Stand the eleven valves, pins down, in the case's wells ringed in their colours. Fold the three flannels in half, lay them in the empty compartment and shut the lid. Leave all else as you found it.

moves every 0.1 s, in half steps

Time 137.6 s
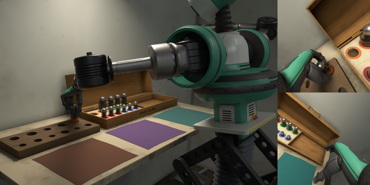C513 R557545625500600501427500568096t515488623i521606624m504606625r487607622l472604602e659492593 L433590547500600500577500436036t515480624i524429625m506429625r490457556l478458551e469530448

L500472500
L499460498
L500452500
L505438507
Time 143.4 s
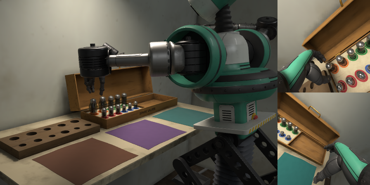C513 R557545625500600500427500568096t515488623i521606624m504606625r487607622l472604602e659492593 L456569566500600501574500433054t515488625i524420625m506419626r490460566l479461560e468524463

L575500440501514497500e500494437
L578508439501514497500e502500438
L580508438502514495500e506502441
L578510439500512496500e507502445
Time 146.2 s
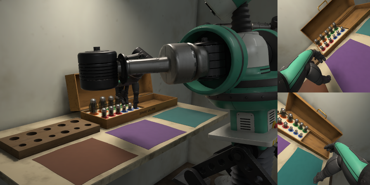C513 R564545604500600501427500568096t515488623i521606624m504606625r487607622l472604602e666492572 L496571519504600503560500420054t515488625i524420625m506419626r490460566l479461560e479525417

hold
hold
hold
hold
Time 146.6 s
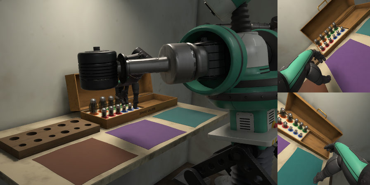C513 R564545604500600501427500568096t515488623i521606624m504606625r487607622l472604602e666492572 L496571519504600503560500420054t515488625i524420625m506419626r490460566l479461560e479525417

Rr500497501
Ri501500500m501500500r500476499l501488505
Ri502500500m502500500r501442481l505457504
Ri502500500r502441455l507438480
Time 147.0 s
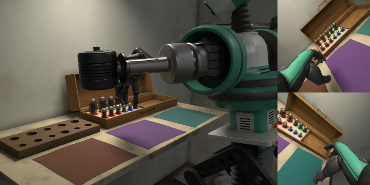C513 R564545604500600501427500568096t515488623i523605624m505606625r488561612l475573609e666492572 L496572519504600503560500420054t515488625i524420625m506419626r490460566l479461560e479525417

Rr503464451l505451456
Rl503479459
hold
Rl500501492
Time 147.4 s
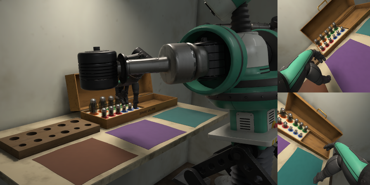C513 R564545604500600501427500568096t515488623i523606624m506606625r490540571l479538564e666492572 L496571519504600503560500420054t515488625i524420625m506419626r490460566l479461560e479525417

R498502496t500504501i500493501m500496500r500500495l500501495 L500500500t500496500i500503500m500504500
R494508490t500509501i500488501m500491500l500501497 L500504500t500495499m500503499l500500499
R487514479500498500500t500511501i501486501m500488500 L502508499t500500499i500501500m500501500
R477524466498496501500t500513500i501488500m500488500 L502512499t500497500i499502500m500502500
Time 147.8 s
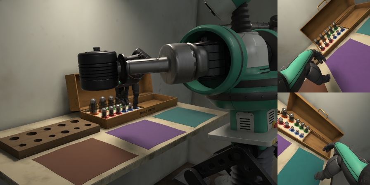C513 R562547601500600501426500567080t515498624i524592626m506596625r490540566l479539560e665491572 L496573519504600503560500420048t515485624i524422625m506422625r490460566l479461559e479525417

R469534452498494501500t500512500i500489500m500488500 L502516499t500500501i500501500m500501500
R462544440498494501500t500512500i500489500m501488500 L502520499t500499500
R456550432496492502500t500512500i500496500m501488500 L502524499
R455552428496492502500t500505500i500495500m500495500 L502528499
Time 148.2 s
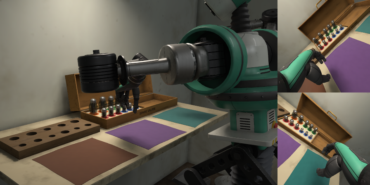C513 R553556589500600499423500564053t515513624i524581626m507581625r490540566l479539560e657485575 L496577519504600503560500420046t515484624i524423625m506423625r490460566l479461559e479527417

R455552428497492503500t500503500m500495500 L502532499
R455552428497492503500i500499500m500499500 L502536499
R455552428496492502500t500508499i500496499m500495499r500501499l500500499 L504538498
R453552429496492502500t500502500i500499500m500499500r500501500l501500500 L504538498
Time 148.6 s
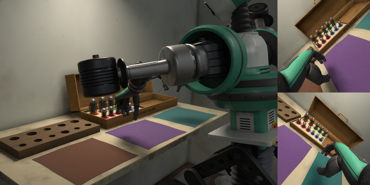C513 R543567574499600497419501559044t515518624i524577625m506577625r490540565l479539559e640479578 L497585519504600503560500420046t515484624i524423625m506423625r490460566l479461559e479529417

R455554428499492503500t500505500i500496500m500497500e415524529 L504536498500502500500
R455556430497492503500t500498500i500501500m500501500r500500501e424558541 L502532499
R459560437497494503500e428572541 L502528499
R467568451499496503500t500498500m500501500e424560525 L504524498
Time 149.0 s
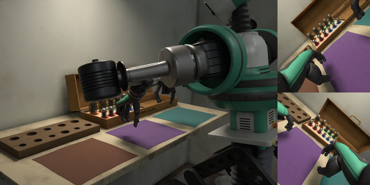C513 R534580560498600496417500555045t515517624i524577625m506577625r490540566l479539560e622488585 L497592519504600503560500420046t515484624i524423625m506423625r490460566l479461559e479532418

R477576466 L504522498
R487572479498498501500 L502516499
R494560492 L500512500
R498540496 L500508500
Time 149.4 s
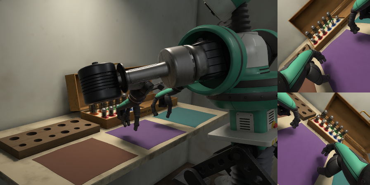C513 R531594556498600495416501554046t515517624i524577625m506577625r490540566l479539560e610497587 L497595519504600503560500420046t515484624i524423625m506423625r490460566l479461559e479534418

R500524500 L502506499
L502502499
R500502500
hold
hold
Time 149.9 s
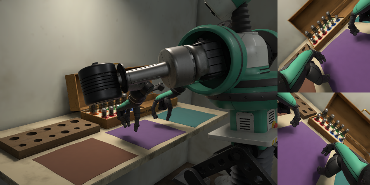C513 R531596556497600495416500554046t515517624i524577625m506577625r490540566l479539560e609499587 L498596519504600503560500420046t515484624i524423625m506423625r490460566l479461559e480534418

R499508503 L500508500
R497518503 L500520500
R495528504 L500528500
R496530506 L498530501e500506506
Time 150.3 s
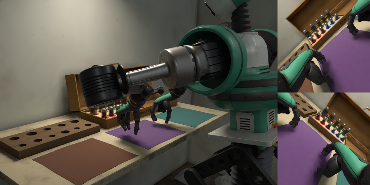C513 R530600557497600495416500554046t515517624i524577625m506577625r490540566l479539560e607502588 L498600519504600503560500420046t515484624i524423625m506423625r490460566l479461559e480535418

R498528505 L498526501
R497522503 L499520503
R498516501 L500516500
R498512501 L500512500
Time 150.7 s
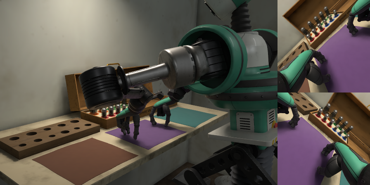C513 R530605558497600495416500554046t515517624i524577625m506577625r490540566l479539560e606505588 L497604519504600503560500420046t515484624i524423625m506423625r490460566l479461559e480537419

R500512500 L500510500
R502510499 L502510499
R502508499
Rm500501501
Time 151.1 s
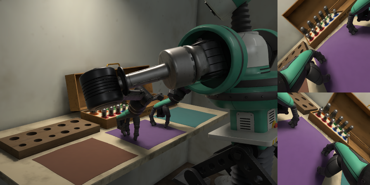C513 R529606558497600496416499554045t515516624i524577625m506576624r490540566l479539560e605506588 L497605519504600503560500420046t515484624i524423625m506423625r490460566l479461559e480537419

L500504500
hold
Rt500503500i500498500m500499501 Lt500498500i500503500m501502500
Rt500505500i500496500m500497501 Lt500496500i500505500m500504500
Ri500496500 Li500505500
Rt500505500i500496500m500496501 Lt500495500i500505500m500504500
Rt500504500i500496500m500501501 Li500505500m500505500
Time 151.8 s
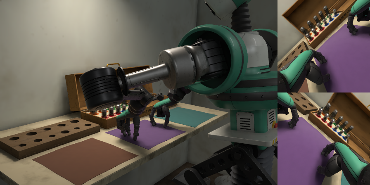C513 R529606558496600496416499554039t515520624i524573625m506575625r490540566l479539560e605506588 L497605519504600503560500420041t515482624i524429625m506424625r490460566l479461559e480537420

Rt500504500i500496500 Lt500495500i500505500
Rt500504500i500496500 Li500505500m500505500
Rt500504500i500496500 Lt500495500i500505500m501500500
Rt500505500i500496500 Lt500495500i500505500m500499500
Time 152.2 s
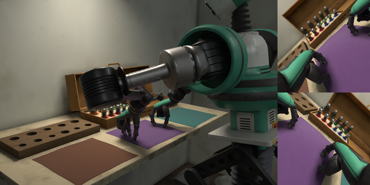C513 R530606558497600496416499554034t515523625i524568625m506576625r490540566l479539560e605506588 L497605519504600504560501420035t515480624i524435625m506425625r490460566l479461559e480537420

Rt500505500i500496500 Lt500495500i500505500
Rt500506500i500496501m500501501 Lt500494500i500505500
Rt500506499i500496500 Lt500494500i500505500
Rt500503499i500495500 Lt500493500i500505500
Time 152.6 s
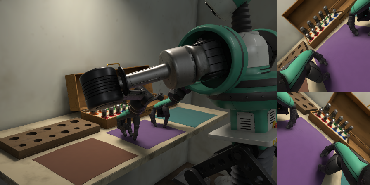C513 R530606557497600496416499554030t515525625i524563626m506577625r490540566l479539560e605506588 L498605519504600503560500420031t515478625i524441626m506424625r490460566l479461559e480537420

Ri500493499 Lt500498499i500506500
Li500506500
Rt500499500i500495500 Li499506500
Ri500496500 Li499506499
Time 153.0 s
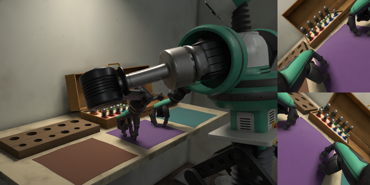C513 R529606558497600496416499554025t515526624i524556625m506576624r490540566l479539560e605506588 L497605519504600503560500420028t515479624i524448626m506424625r490460566l479461559e480537420

Ri500496500 Lt501493499i499503499m500502500
Ri500495500 Lt502482496i498507497m500507498r500500498l500499498
Ri500495500 Lt503472492i497510495m500513497r500500497l501500497
Ri500494499 Lt502474491i497511495m500514496r500500497l501499497
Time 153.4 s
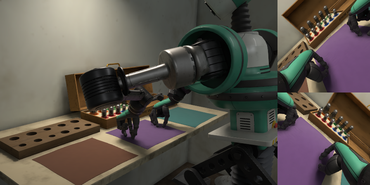C513 R529606558497600496416499554023t515526624i524551626m506576624r490540566l479539560e605506588 L497606519504600503560500420007t516464622i522455623m506430624r490460564l479461557e480537420

Rt500505499i499497498m500498500 Lm500511497r500500497l501499498
R504506498t501516496i497494497m500493499r500500497l500500498 Lt502484494i496511495m500506499r500500497l501499498
Rt502526491i496490495m500487497l500500497 Lt501510505i499497501m500497504r500500504l500501504
Rt503524491i497492496m499486497r500500497 Lt502510506m500498504
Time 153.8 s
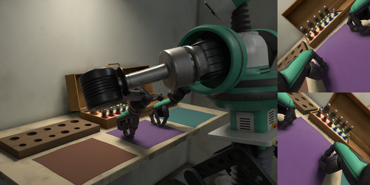C513 R529606558497600496416499554007t515536622i521544623m507572624r490540564l479539558e605506588 L497606519504600503560500420000t512456620i522455624m506440622r490460562l479460556e480538420

Rt503521492i498491496m499489498r500500497l501500497 Lt503506505i502498501m500500503
Rt501495503i502503501m500503503r500500503l500500503 Lt503500502m500501502
Rt502497503m501501503l500500503 Lt502497501m500503501
R500500500t502499503 L500500500t502496501m500504501
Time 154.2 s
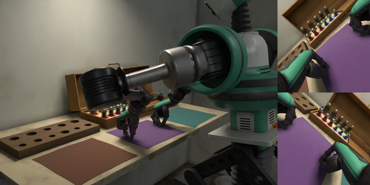C513 R530606558497600496416500554001t513538623i523545624m506563623r490540565l479539559e605506588 L497605519504600503560500420000t513461624i524453625m506441625r490460566l479461560e480537420

Rt502502502m500499502 Lt502495500m500504500
Rt501503501m500498502 Lt501494500m500506500
Rt502505500m500497501 Lt501494499m500506499
Rt502507500m500496501 Lt501494499m500502499
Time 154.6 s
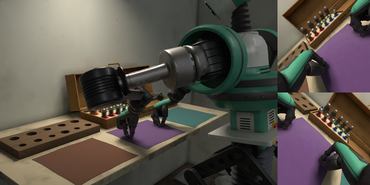C513 R530606558497600496416500554000t514538625i523545624m506562625r490540566l479539559e605506588 L497605519504600503560500420000t514457625i524451625m506445626r490460566l479461560e480537420

Rt501508499m500500501 Lt502487495i497507497m500506497r500500498l500500499
Rt501509499 Lt504477490i495512495m499510494r500500497l501500497
R503504497t502513496i499497499m500495498r500500499 L500498500t505472486i494515493m499513493
R504498498t504522491i497493497m500490496r500500497l500500498 L500492500t505474487r500500497l501499497
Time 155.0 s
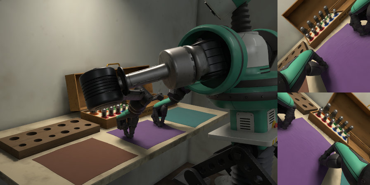C513 R530605558497600496416500554000t513542626i524546624m506561626r490540566l479539559e605506588 L497605519504600503560500420000t513453624i523452625m507446625r490460564l479461557e480537419

R502492499t505532485i495488494m499483493 L500488500r500500497l501500497
R501486502r500500497l501500497 L499484498i494512494r500500497l500500498
R502484499m499488495r500500497 L499484498r500500497l500500498
R502486499t505524488l501501497 L499486498r500500497l500500498
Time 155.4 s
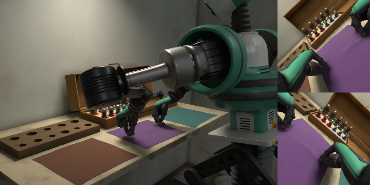C513 R530603557497600495416500554000t513550623i523545624m506556624r491540562l479539556e606504588 L497603519504600503560500420000t515452624i525455624m508446625r490460560l479461554e480536419

R501490502r500500497 L500490500t501493497i497500500m498505498r500499498l500499498
Rl500500498 Lt501494497i498499500m498504498r500499498
Rr499500497l500500498 Lt502498498i499499500m498502499r500499497l500499498
Rl500500498 Lt503499499i500499500m499501500r500499498
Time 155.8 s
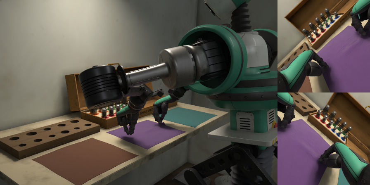C513 R530602558497600495416500554000t513550623i523545624m506556625r490540559l479540554e607503588 L497601519504600503560500420000t513454623i523453624m506446625r490459557l479460552e480536419

Rt505518490i497495497m500490495r500501498l500501498 Lt503500499i501497501m499500500r499499501l500499501
Rt504512494i498497498m500493497r500501497l500501498 Lt503499499i501497501r499499503l500500502
Rt504506496i500499499m499496498l500501498 Lt502498499r500500503l500500503
Rt503497500i502503501m499500500r500501498l500501498 Lm500501500
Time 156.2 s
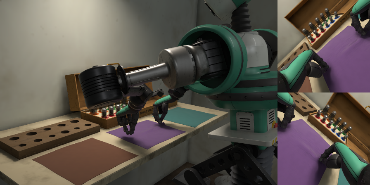C513 R530602558497600495416500554000t512549622i523546624m506557625r490541556l478541551e607503588 L497601519504600503560500420000t513456623i524453625m505445625r490458559l478459553e480536419

Rr500502500l500501500 L500502500
Rr500501502l500500502 Lt502499500
Ri501503501r499500503l501499503 Lt502499499
Rr500499503l501499503 Li502497500l501501500
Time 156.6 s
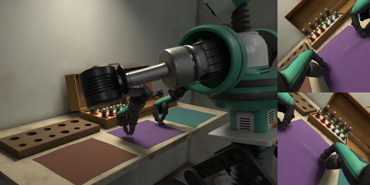C513 R530602558497600495416500554000t513547622i524547624m505557625r490542557l478541552e607503588 L497602519504600503560500420000t513456623i524453625m505446625r490459560l478459554e480536419

Rt502499500r500500503 Li502496501m500501499r500500501
Ri502502501r500500502 Lt501505501i503492502m501498500
Rl500500501 Lt500520504i505471505m501486503r500505510l502503504
Ri501502501 Lt502538504i502451502m500472504r498493543l502503525
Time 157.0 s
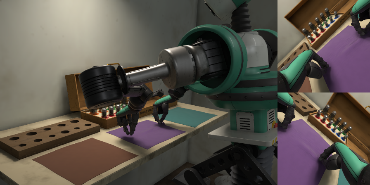C513 R530602558497600495416500554000t513547622i525548625m505557625r490542560l479541554e607503588 L497602519504600503560500420004t513462624i526446627m506442626r490460563l479461556e480536419

Lt502547500i499454499m498461502r496459559l498482548
Ri500501501 Lt501537497i496471497m498464498r495431545l491446546
Rm501499500 Lt500522496i497486497r498442517l491435521
Li497488496m499488497r501476502
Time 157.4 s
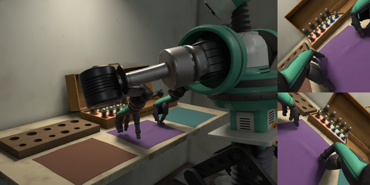C513 R530602558497600495416500554000t513546622i525549625m506557625r490542560l478541555e607503588 L497602519504600503560500420096t514510624i524401627m504398627r486402623l473415610e480536419

Rm500498500 Lt500503499r502491499l500485495
Ri500501500 Lr501496499l501494496
Rt501494502i501508502m500502500r500499501 Lt501499500i499499500
Rt501481504i503524504m500510502r500495511l502497504
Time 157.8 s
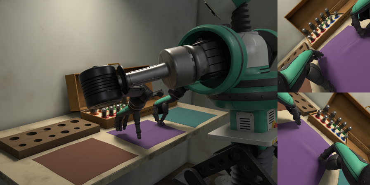C513 R530602558497600495416500554000t514545623i526551626m506557625r490541560l478541555e607503588 L497602519504600503560500420096t515513623i522393624m504393625r487393622l473399604e480536419

Rt499462504i500540502m500531503r499505541l503496525
Rt501457501i497545497m498543501r497544559l499517548
Rt502464498i495531496m498533499r497567546l492554546
Rt502479497i496517496r498559517l490563522
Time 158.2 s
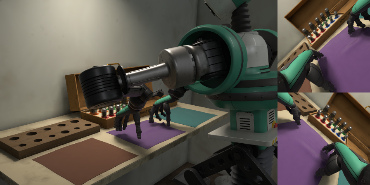C513 R530602558497600495416500554084t515500626i524600626m505598627r488577622l477557606e607503588 L497602519504600503560500420096t515512623i521394624m504393625r487393622l473399604e480536419

Rt500488497m499509498r500524500l495545498
Ri498502499r500510498l499518493
Rl501508496
hold
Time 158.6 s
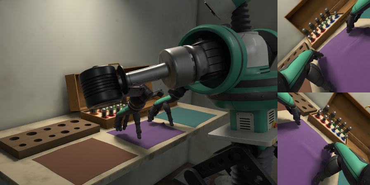C513 R530602558497600495416500554096t515488623i521605624m504606626r487606622l472601604e607503588 L497602519504600503560500420096t515512623i521394624m504393625r487393622l473399604e480536419

Rr500501500
hold
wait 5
R500504500 L502504499l499497498
R502510499 L502510499
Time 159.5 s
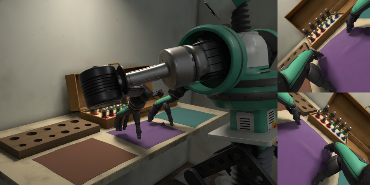C513 R530602558497600495416500554096t515488623i521605624m504607625r487607622l472604603e607504588 L497602519504600503560500420096t515512623i521394624m504393625r487393622l473399604e480536419

R502514499 L500514500
R502514499500502500500 L501514502
R500512500 L503512501
R500510500 L502510499
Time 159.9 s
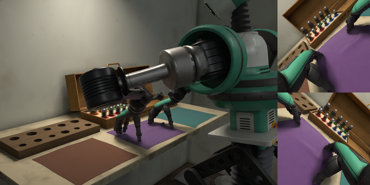C513 R530605557497600495416500555096t515488623i521605624m504606625r487607622l472604603e606506588 L497605519504600503560500420096t515512623i521394624m504393625r487393622l473399604e480537419

L500506500
R502506499
Rm501500500
hold
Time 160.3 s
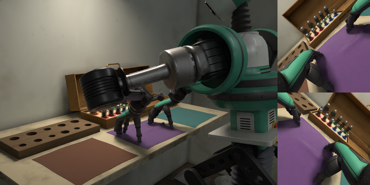C513 R530606557496600496417499555096t515488623i521605624m504606625r487607622l472604603e606506588 L497605519504600504560500420096t515512623i521394624m504393625r487393622l473399604e480538419

Rt500501500i500499500m501499500r500499500l500499501 Lt500498501m501501500r500501500l499499500
Rt500505501i500491501m500494500r500495500l500496502 Lt500489501i500505501m500505500r500505500l499505503
Rt500505501i500491501 Lt500490501l500504502
Rt500509501i500492501m500493501r500495500l500499501 Li500505501m500506501r500505500
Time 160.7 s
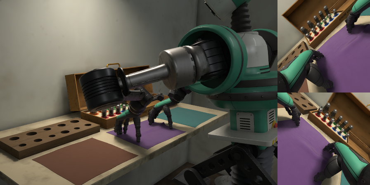C513 R530606558496600496417499555093t515493624i521597625m504605624r487602622l472600605e606506588 L497606519504600503560500420092t515503624i521399625m504395625r488398622l472403606e480538419

Ri500494500m500493501r500495500 Lt500493500i500506500m500506500r500505500l500502501
Rt500506500i500494500m500493501r500495500l500499501 Lt500493501m500506501r500505500l500502501
Rt500505500i500495500m500493501r500495500l500496502 Lt500493501i500504500m500506501r500505500l500503501
Rt500505500i500494500m500498501r500495500l500496502 Lt500493500i500505500m500507501r500505500l500504502
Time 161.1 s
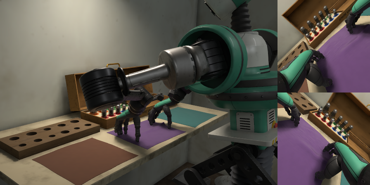C513 R530606558496600496417499555081t515501624i521590625m504604624r487596622l472598606e606506588 L497605519504600503560500420082t515498625i521405625m504397625r488404622l472406607e480538419

Rt500506500i500495500m500498501r500495500 Lt500495500i500505500m500506500r500505500
Rt500505500i500495500r500495500l500496502 Lt500495500i500505500r500505500l500506502
Rt500505500i500495500m500498501r500495500l500496502 Lt500495500i500505500m500506500r500505500l500508501
Rt500505500i500495500r500495500l500496502 Li500505500m500506501r500505500
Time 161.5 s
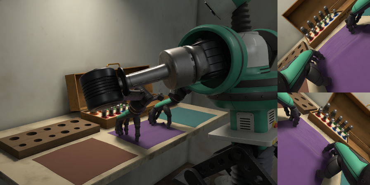C513 R530606558496600496417499555072t515507624i521583625m504605625r487589622l472592608e606506588 L497605519504600503560500420072t515493624i521412625m504401625r488411622l472414609e480538419

Rt500504500i500495500r500495500l500495501 Li500505500m500506501r500505500l500505500
Rt500504500i500495500m500498501r500495500l500495501 Lt500495500i500505500r500505500l500505500
Rt500504500i500495500r500495500l500494500 Lt500495500i500505500r500505500l500505500
Rt500504500i500495500r500495500l500494500 Li500505500m500505500r500505500l500505500
